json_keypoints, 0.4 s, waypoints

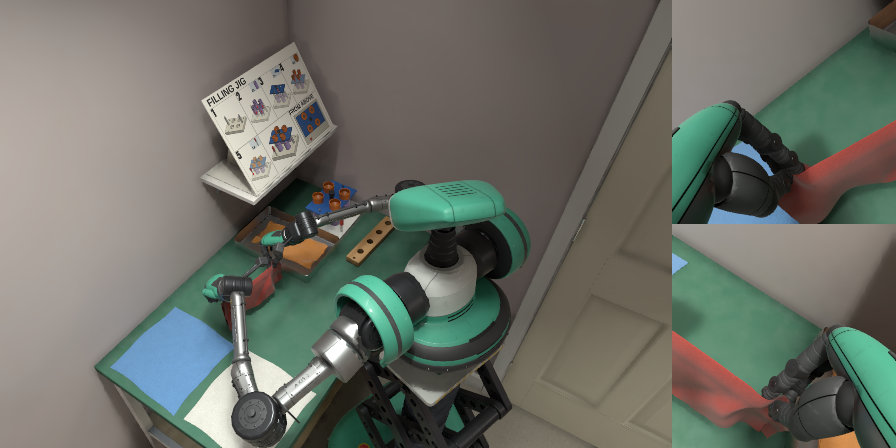R 507 196 123, -3 14 -99, 94 35 2, 0, tips 13 38 124, 26 47 125, 5 50 125, -10 43 56, -22 42 51. L 461 368 130, 7 -11 -99, -98 -21 -4, 0, tips 11 -46 120, 25 -48 125, 5 -60 123, -10 -43 56, -22 -42 51. Base. Camera -395 659 1273, 56 -44 -70, -61 -79 1
{"right": {"points": [509.7, 179.5, 241.3, 497.2, 192.5, 122.3, 515.9, 199.6, 122.8], "thumb": [13.3, 38.1, 124.3], "index": [25.9, 46.6, 124.5], "middle": [5.3, 50.1, 125.5], "ring": [-9.9, 42.9, 55.8], "little": [-21.9, 41.9, 50.7]}, "left": {"points": [452.9, 381.1, 249.0, 451.4, 365.7, 129.6, 471.0, 369.9, 130.4], "thumb": [11.5, -46.3, 120.5], "index": [24.6, -47.5, 124.8], "middle": [5.5, -59.6, 122.6], "ring": [-9.7, -42.9, 55.7], "little": [-22.0, -41.6, 50.8]}, "base": [0.0, 0.0, 0.000]}

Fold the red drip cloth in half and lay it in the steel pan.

{"right": {"points": [483.2, 163.3, 275.0, 475.5, 181.0, 156.2, 495.2, 184.5, 157.1], "thumb": [18.2, 68.6, 109.8], "index": [19.1, 34.4, 118.3], "middle": [4.5, 35.6, 117.3], "ring": [-10.0, 43.2, 55.8], "little": [-21.5, 41.9, 50.6]}, "left": {"points": [467.5, 371.3, 278.2, 473.0, 356.9, 158.8, 492.8, 358.0, 161.2], "thumb": [17.6, -63.1, 112.1], "index": [18.2, -33.2, 117.6], "middle": [5.3, -52.9, 119.7], "ring": [-9.8, -43.2, 55.6], "little": [-21.4, -40.8, 51.3]}, "base": [0.0, 0.1, 0.000]}
